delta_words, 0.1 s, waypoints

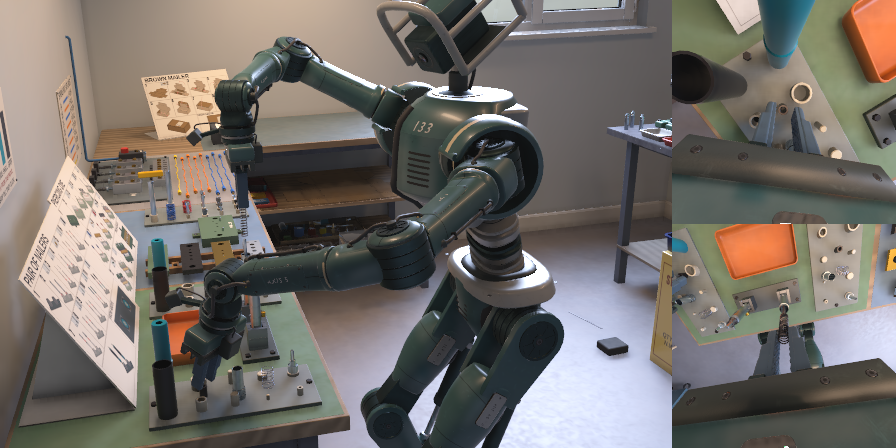R -199 438 1434, 0 100 0, -23 0 97, 13. L -249 669 1147, -30 94 17, 51 0 86, 22. Base. Camera 1498, -1 33 95, 100 3 0

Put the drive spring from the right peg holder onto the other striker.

R down 5 tipaway 0 close 13 L down 9 ccw 1 tipright 1 close 1 B500500500
